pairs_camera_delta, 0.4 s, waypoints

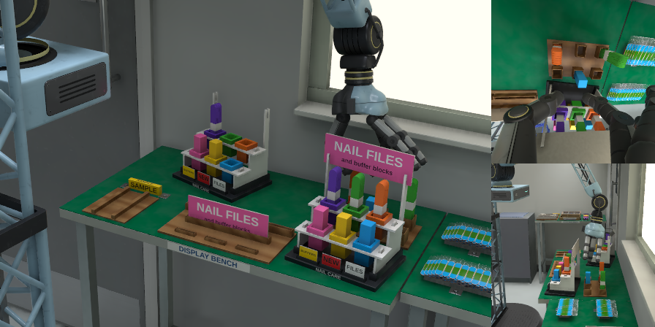R 247 5 1641, 4 98 18, 90 4 -43, 34, tips 0 -30 176, 30 124 157, 0 27 178, -30 124 157. Camera 1605, 2 -91 -41

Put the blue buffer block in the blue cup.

position x=+27 y=+34 z=-7 rotation rx=+0.0 ry=+0.1 rz=-0.4 grip=-1 thumb thumb_x=+0 thumb_y=+0 thumb_z=+0 index index_x=+0 index_y=+0 index_z=+1 middle middle_x=+0 middle_y=-1 middle_z=+0 ring ring_x=+0 ring_y=-1 ring_z=+1
